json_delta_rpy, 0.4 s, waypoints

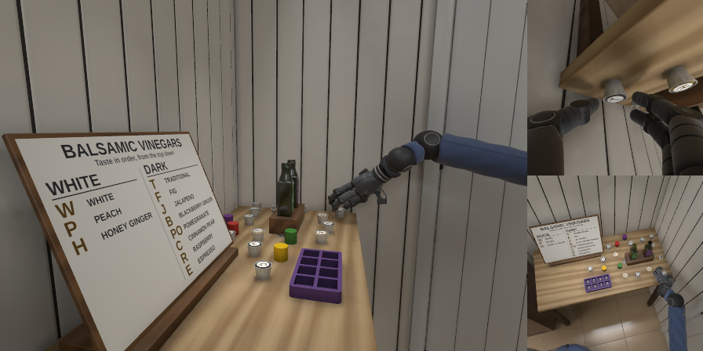R 883 -494 876, 74 0 -67, 16 97 19, 49, tips 0 -36 176, 15 35 178, -15 35 178. Base. Camera 336 425 1145, 71 -69 -15, -70 -72 0

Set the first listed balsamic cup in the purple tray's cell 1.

{"arm": {"position": {"x": 1.6, "y": -1.7, "z": -4.5}, "grip": 0.22, "thumb": {"thumb_x": 0.0, "thumb_y": 10.5, "thumb_z": 0.0}, "index": {"index_x": 0.0, "index_y": -10.2, "index_z": 0.1}, "middle": {"middle_x": 0.0, "middle_y": -10.2, "middle_z": 0.1}}}
